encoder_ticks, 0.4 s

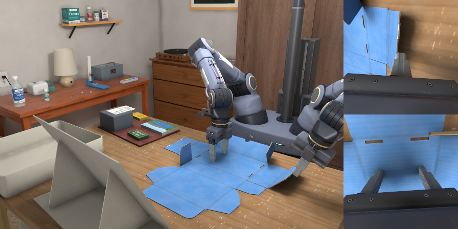R joints -1 53 31 84 -47 66 -40, 515 -47 15, 0 0 -100, -100 0 0, 75. L joints 34 43 38 77 -24 69 3, 540 256 57, -1 -39 -92, 3 92 -39, 0. Torso joints 464. Base. Camera 1479 532 570, -72 -61 -33, -64 77 -1
2035,2650,2395,3002,1508,2799,1592,75,2432,2539,2477,2920,1777,2838,2086,0,464,0,0,2048

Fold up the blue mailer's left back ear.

2038,2661,2389,3012,1498,2780,1594,76,2397,2553,2486,2921,1806,2822,2116,0,463,0,0,2048
